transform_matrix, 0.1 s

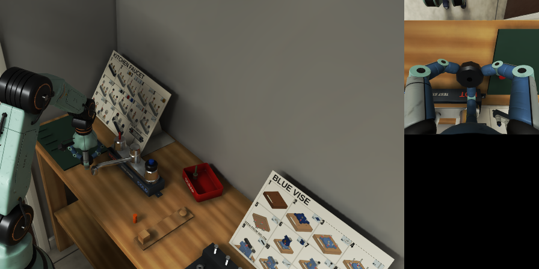R 342 193 56, 0 0 -100, 53 85 0, 40, tips 0 -32 134, 23 13 131, -23 13 132. Base. Camera -189 -810 1125, 59 50 -63, 71 -70 11
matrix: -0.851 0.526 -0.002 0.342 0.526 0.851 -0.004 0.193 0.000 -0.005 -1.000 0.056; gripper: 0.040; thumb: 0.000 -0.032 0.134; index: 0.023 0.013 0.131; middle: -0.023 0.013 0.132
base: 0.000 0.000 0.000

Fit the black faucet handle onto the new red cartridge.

matrix: -0.851 0.525 -0.004 0.358 0.525 0.851 -0.005 0.192 0.001 -0.007 -1.000 0.101; gripper: 0.025; thumb: 0.000 -0.025 0.132; index: 0.015 0.009 0.128; middle: -0.015 0.008 0.128
